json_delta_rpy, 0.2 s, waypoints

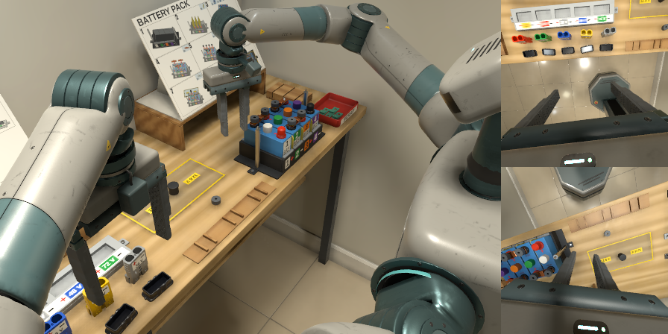R 616 -228 176, -1 -1 -100, 51 86 -1, 42. L 451 287 292, 0 0 -100, 0 -100 0, 128. Base. Camera 81 565 803, 41 -67 -62, -85 -53 0

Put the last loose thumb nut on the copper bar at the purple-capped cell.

{"right": {"position": {"x": -5.3, "y": 67.0, "z": -3.8}, "rotation": {"roll": 0.4, "pitch": -0.2, "yaw": 24.7}}, "left": {"position": {"x": -0.3, "y": -0.5, "z": 0.0}, "rotation": {"roll": 0.0, "pitch": -0.1, "yaw": 0.0}}, "base": {"forward": 0.3, "left": 0.4, "turn_left": 0.0}}
